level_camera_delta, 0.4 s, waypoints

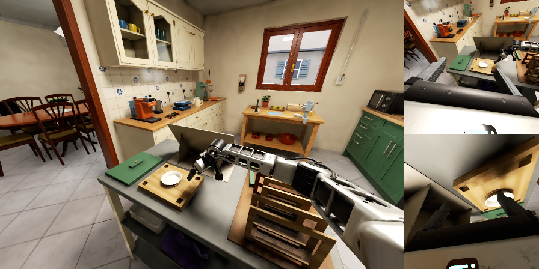R -16 433 529, -36 85 39, -71 2 -70, 110. L -309 64 130, 12 30 95, 92 33 -22, 110. Base. Head -24 24. Camera 537, 0 40 92, 100 0 0

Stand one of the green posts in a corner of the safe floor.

R658488501504557497500 L500500500500500500500 B500500500
